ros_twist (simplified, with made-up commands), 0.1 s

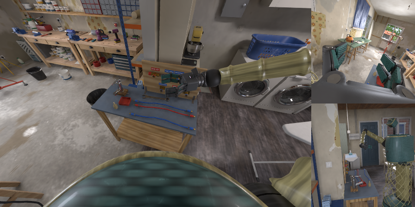R 522 -45 1308, -14 99 -8, 99 14 1, 91. Head 0 49. Camera 129 0 1623, 66 0 -75, 0 -100 0

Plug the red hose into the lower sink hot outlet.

twist: {linear: {x: 0.017, y: -0.040, z: -0.047}, angular: {x: -0.02, y: -0.30, z: 0.66}}
gripper: {position: 0.083}
head: {pan: 0.00, tilt: 0.00}
